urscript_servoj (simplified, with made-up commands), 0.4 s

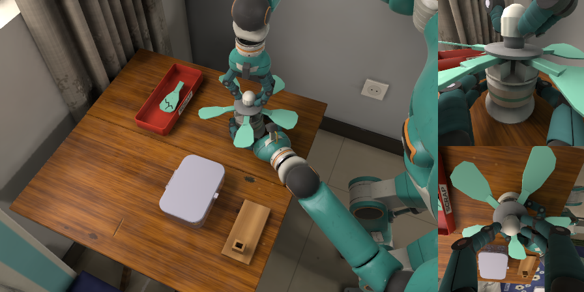R joints 103 69 -60 117 91 -94 -100, 476 -171 762, 0 1 -100, -99 15 0, 32, tips 0 -25 145, 12 24 146, -12 24 147. L joints 40 6 -33 105 -151 28 -113, 475 -170 678, 54 -83 -14, -84 -55 0, 68, tips 0 43 145, 12 -41 146, -12 -42 146. Torso joints 283. Base. Camera 460 447 1451, 9 -56 -82, -99 -9 -4
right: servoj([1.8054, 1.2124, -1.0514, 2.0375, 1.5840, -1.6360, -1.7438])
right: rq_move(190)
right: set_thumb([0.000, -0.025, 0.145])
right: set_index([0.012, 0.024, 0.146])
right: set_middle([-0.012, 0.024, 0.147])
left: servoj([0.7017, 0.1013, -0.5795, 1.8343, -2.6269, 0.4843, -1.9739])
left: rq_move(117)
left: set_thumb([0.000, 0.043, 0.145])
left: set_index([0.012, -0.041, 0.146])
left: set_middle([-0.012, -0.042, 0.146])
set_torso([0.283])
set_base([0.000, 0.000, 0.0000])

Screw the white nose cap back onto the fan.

right: servoj([1.8091, 1.2075, -1.0514, 2.0291, 1.5844, -1.6388, -1.7462])
right: rq_move(215)
right: set_thumb([0.000, -0.017, 0.145])
right: set_index([0.012, 0.023, 0.146])
right: set_middle([-0.012, 0.015, 0.147])
left: servoj([0.7007, 0.1029, -0.5804, 1.8351, -2.6256, 0.4816, -1.9748])
left: rq_move(147)
left: set_thumb([0.000, 0.008, 0.137])
left: set_index([0.012, -0.011, 0.138])
left: set_middle([-0.012, -0.011, 0.140])
